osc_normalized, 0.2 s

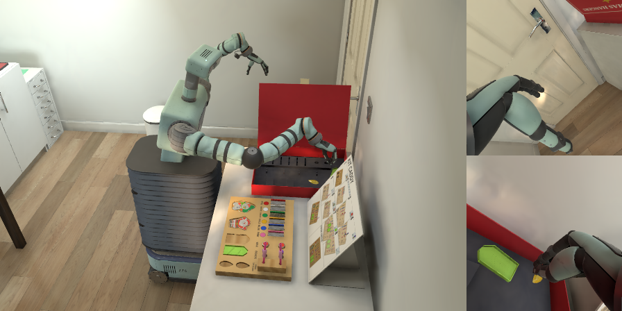R 736 -130 102, 17 -7 -98, 92 -34 18, 0, tips 13 34 104, 18 42 105, 3 41 105. L 361 434 246, 0 0 -100, -100 0 0, 81, tips 13 11 103, 18 -89 104, 4 -89 105. Base. Camera 566 -1686 1266, -13 80 -59, 99 14 -4

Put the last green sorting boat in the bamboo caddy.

[0.137, 0.173, -0.048, -0.006, -0.021, 0.116, 1.00, 0.000, 0.000, 0.000, 0.000, 0.000, 0.000, 0.000, 0.000, 0.000, 0.000, 0.000, 0.000, 0.000, 0.000, 0.000, -1.00, 0.000, 0.000, 0.000, 0.000, 0.000, 0.000, 0.000, 0.000, 0.000, 0.000, 0.000, 0.000]
